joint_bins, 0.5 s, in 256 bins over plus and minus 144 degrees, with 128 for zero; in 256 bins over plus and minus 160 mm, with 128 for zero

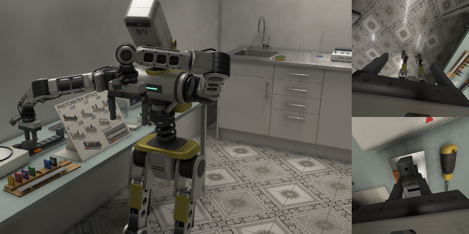R joints 83 49 121 71 86 64 61, 116 -692 857, 0 0 -100, -2 -100 0, 35. L joints 124 29 -101 86 -61 98 -124, 449 126 1216, 0 0 -100, 0 -100 0, 110. Torso joints 470. Base. Camera 1479 832 1639, -84 -44 -32, -46 89 0

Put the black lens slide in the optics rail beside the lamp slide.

130 127 126 129 128 129 128 125 128 128 128 128 128 128 128 255 128 128 128 128
